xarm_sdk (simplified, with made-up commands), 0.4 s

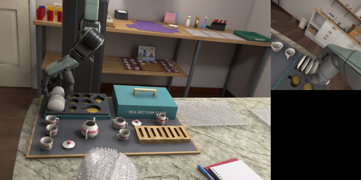R 517 -188 70, 3 -1 -100, -12 -99 1, 36, tips 19 18 149, 19 93 150, 8 54 76, -13 51 67. Base. Camera 1435 -238 557, -84 34 -43, 31 94 14
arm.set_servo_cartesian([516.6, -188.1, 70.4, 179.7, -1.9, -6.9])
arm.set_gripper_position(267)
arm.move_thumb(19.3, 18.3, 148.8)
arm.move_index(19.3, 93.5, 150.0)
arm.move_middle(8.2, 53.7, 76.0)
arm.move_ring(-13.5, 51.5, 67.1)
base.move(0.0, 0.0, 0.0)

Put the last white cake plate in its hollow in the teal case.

arm.set_servo_cartesian([515.0, -187.9, 57.0, 179.7, -1.9, -6.9])
arm.set_gripper_position(154)
arm.move_thumb(20.1, 30.0, 147.7)
arm.move_index(20.4, 82.8, 149.0)
arm.move_middle(8.2, 53.5, 76.7)
arm.move_ring(-13.4, 50.6, 67.6)
base.move(0.1, 0.0, 0.0)
